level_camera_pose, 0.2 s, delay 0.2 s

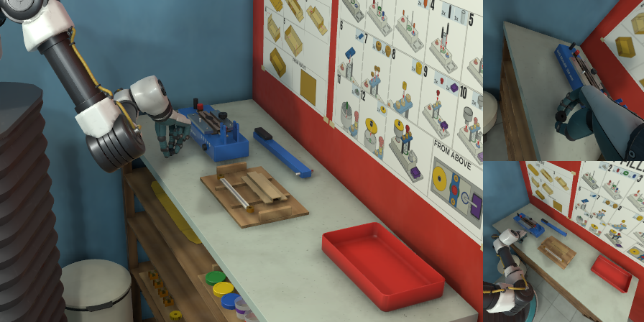R -188 825 1856, 0 100 0, 45 0 89, 18, tips 14 31 125, 24 64 125, 6 63 125, -10 43 56, -22 42 51. Base. Camera 859, 0 42 91, 100 0 0
R453706714500600500545500589018t500500500i500500500m500500500r500500500l500500500 B500500500

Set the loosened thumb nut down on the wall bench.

R453711714500600501545499589003t501509498i499496499m501495498
